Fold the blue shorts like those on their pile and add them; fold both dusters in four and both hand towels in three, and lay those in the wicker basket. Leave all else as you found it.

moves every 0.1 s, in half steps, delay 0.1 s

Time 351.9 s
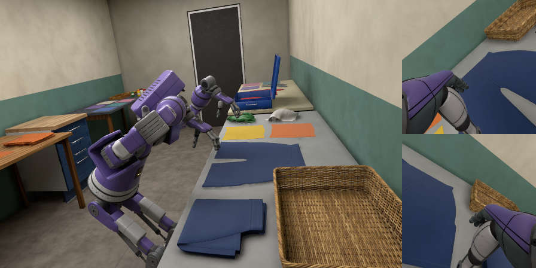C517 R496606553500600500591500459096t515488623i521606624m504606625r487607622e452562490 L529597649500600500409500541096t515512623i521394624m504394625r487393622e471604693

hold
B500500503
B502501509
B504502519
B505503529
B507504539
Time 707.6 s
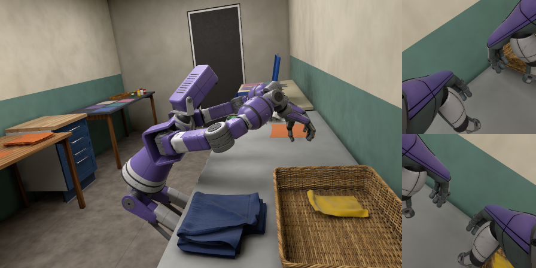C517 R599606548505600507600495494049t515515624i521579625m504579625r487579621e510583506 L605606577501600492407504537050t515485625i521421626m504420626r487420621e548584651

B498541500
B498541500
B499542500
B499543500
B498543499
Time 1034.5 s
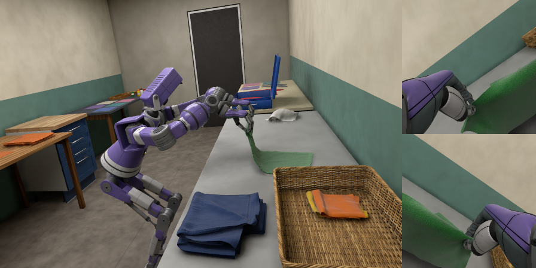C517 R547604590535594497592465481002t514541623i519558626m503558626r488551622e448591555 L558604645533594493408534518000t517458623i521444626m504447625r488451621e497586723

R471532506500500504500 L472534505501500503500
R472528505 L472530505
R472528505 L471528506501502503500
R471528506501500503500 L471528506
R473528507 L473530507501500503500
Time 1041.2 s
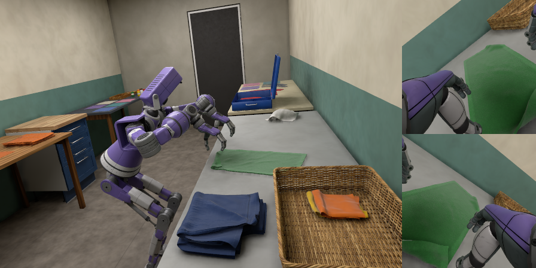C517 R507623594505600499595495471065t515507624i521587625m504587625r487587622e432595545 L522623645505600498405505530065t515493624i521413625m504413625r488413621e497593727

L503500497500502500500
R501500498 L501500498
hold
hold
R504502500500502500500 L505502498
R511502501 L512504497
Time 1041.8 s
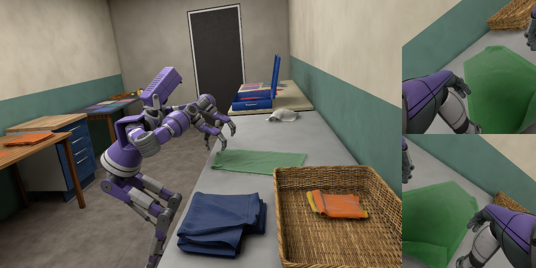C517 R507623594505600499595495470065t515507624i521587625m504587625r487588622e432594546 L523623644505600498405505530066t515494624i521413625m504413625r488413621e497592727

R520506500499504502500 L524506496500502500500
R527510499499504502500 L535508492500504500500
R535516501501506503500 L545516488501506503500
R539520500501506503500 L551522486501508503500
R540526499501508503500 L552526487501508503500
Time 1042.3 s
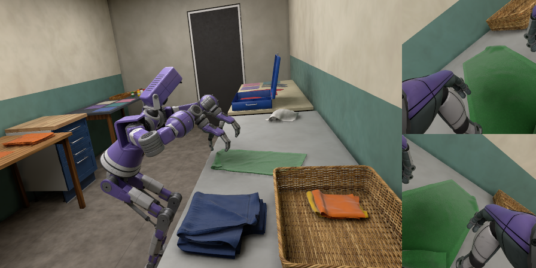C517 R512625594504600499594496467065t515507624i521587625m504587625r487588622e437595548 L530625642504600498406504533066t515494624i521413625m504413625r488413621e498594725

R536528499501508503500 L549528489501508503500t500499500
R531532499501508503500m500499500 L543532489502508501500
R529534498500508500500 L537534491500506500500
R525536498500508500500 L531536490499506502500e501514487
R519538498501508503500r500499500 L526538492501508503500i500501500r500501500e501514487
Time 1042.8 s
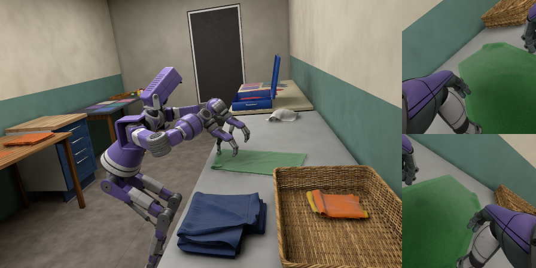C517 R522633594501600499592499460065t515507624i521587625m504587625r487588622e444598552 L542633639501600500408502539065t515493624i521413625m504413625r488413621e499599721

R514540498501506503500 L519540493m500501500e501514494
R510544498500504500500 L514544493500504500500
R505540498 L511540494
R503532497500502500500 L506534496
R502526496500502500500 L503526497500502500500
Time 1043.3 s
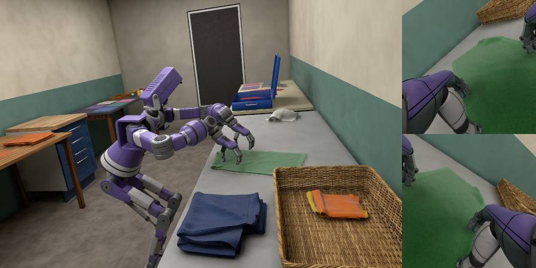C517 R525643593500600500590500456064t515507624i521587625m504586625r487587622e446602553 L547643637500600500410500544064t515493624i521414625m504414625r488413621e499603719

R501516498 L503514499
L500506500
hold
hold
R500500500 L500502500
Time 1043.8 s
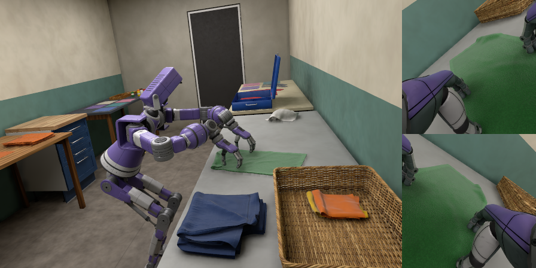C517 R525647593500600500589500455064t515507624i521587625m504586625r487587622e446604553 L547647637500600500410500545064t515493624i521414625m504414625r488413621e499605719

R500502500 L500504500
R500506500 L500506500
R500508500 L500508500
R500508500 L500508500
R500508500 L500508500
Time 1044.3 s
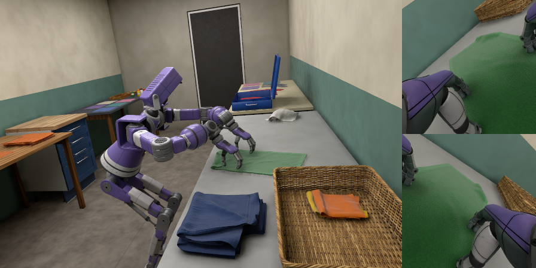C517 R525648593500600500589500455064t515507624i521587625m504586625r487587622e446604553 L547648637500600500410500545064t515493624i521414625m504414625r488413621e498606719

R500508500 L500508500
R500506500 L500508500
R500508500t500501500 L500508500
Ri499500500 L500508500
R500508500 L500508500i499500500
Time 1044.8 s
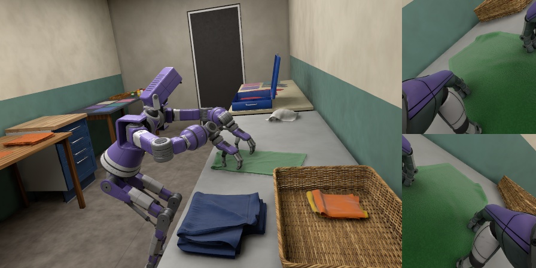C517 R525649593500600499589499455064t515507624i521586625m504586625r487587622e446605553 L547650637501600500410501544064t515493624i521414625m504414625r488413621e498607719

Rt501501500
Rm501501500 L500510500t501499500i499499500
hold
Ri500499500
Li500499500m500499500
Rm500500501
hold
Li501500500
Rt501502500 Lt501499500
R500510500
Lm500500501
hold
R500508500t500502500r500498500 Lt501497500i500502500m500502500r500502500
Rt500507500i500496500m500498500r500494500 Lt501493500i500504500r500506500
Rt500512500i500494500m500497500 Lt501487500i500507500m500503500
Rt501514500i500492500m500495500r500495500 Lt501484499i500509500m500505500r500505500
R500510500t501514499i500492500m500494500r500496500 Lt501485499i500509500m500506500r500504500
